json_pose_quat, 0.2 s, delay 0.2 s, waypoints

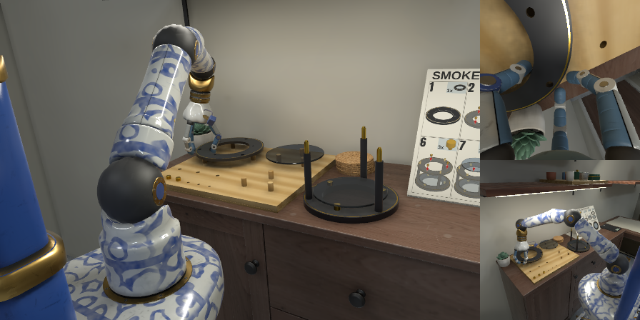R 555 300 53, -11 18 -98, -55 81 21, 44, tips 0 -52 147, 17 10 147, -15 9 147. Base. Camera -363 -544 431, 76 56 -33, 57 -82 -9
{"arm": {"position": [0.555, 0.300, 0.053], "rotation": [0.028, 0.292, -0.950, -0.103], "gripper": 0.044, "thumb": [0.000, -0.052, 0.147], "index": [0.017, 0.010, 0.147], "middle": [-0.015, 0.009, 0.147]}, "base": [0.000, 0.000, 0.000]}

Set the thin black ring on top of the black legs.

{"arm": {"gripper": 0.032, "index": [0.009, 0.005, 0.147], "middle": [-0.007, 0.004, 0.147]}, "base": [0.001, 0.000, 0.001]}
